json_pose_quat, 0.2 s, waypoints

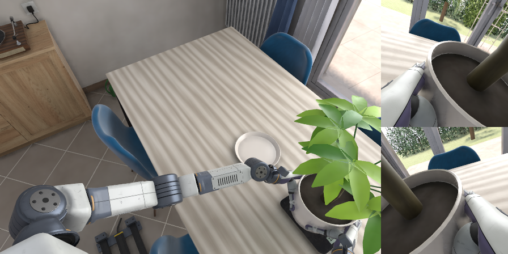R 792 -74 104, 16 81 -56, 98 -21 -2, 96, tips 11 -34 109, 15 132 105, 2 127 111, -13 121 113, -28 117 92. L 790 10 102, 16 -82 -54, -98 -20 2, 96, tips 13 34 108, 16 -134 103, 2 -130 110, -13 -123 111, -28 -118 92. Base. Camera 304 -98 979, 25 54 -80, 87 -48 -5
{"right": {"position": [0.792, -0.074, 0.104], "rotation": [0.300, -0.691, -0.551, -0.359], "gripper": 0.096, "thumb": [0.011, -0.034, 0.109], "index": [0.015, 0.132, 0.105], "middle": [0.002, 0.127, 0.111], "ring": [-0.013, 0.121, 0.113], "little": [-0.028, 0.117, 0.092]}, "left": {"position": [0.790, 0.010, 0.102], "rotation": [0.309, 0.685, -0.550, 0.364], "gripper": 0.096, "thumb": [0.013, 0.034, 0.108], "index": [0.016, -0.134, 0.103], "middle": [0.002, -0.130, 0.110], "ring": [-0.013, -0.123, 0.111], "little": [-0.028, -0.118, 0.092]}, "base": [0.000, 0.000, 0.000]}

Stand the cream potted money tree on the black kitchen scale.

{"right": {"position": [0.787, -0.081, 0.103], "rotation": [0.296, -0.682, -0.570, -0.350], "thumb": [0.011, -0.037, 0.106], "index": [0.015, 0.132, 0.104], "middle": [0.002, 0.129, 0.109], "ring": [-0.013, 0.123, 0.111], "little": [-0.028, 0.119, 0.090]}, "left": {"position": [0.786, 0.020, 0.103], "rotation": [0.301, 0.679, -0.569, 0.352], "thumb": [0.013, 0.036, 0.106], "index": [0.016, -0.133, 0.103], "middle": [0.002, -0.132, 0.108], "ring": [-0.013, -0.125, 0.109], "little": [-0.028, -0.120, 0.090]}}
